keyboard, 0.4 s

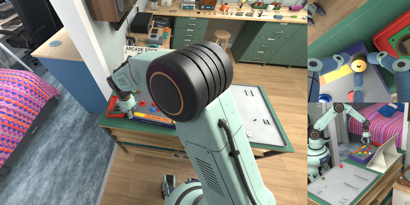R -139 597 338, 0 100 0, -32 0 95, 35, tips 0 -25 146, 22 13 147, -22 12 147. Base. Camera 673, 0 83 56, 100 0 0

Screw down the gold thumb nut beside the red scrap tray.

> q52
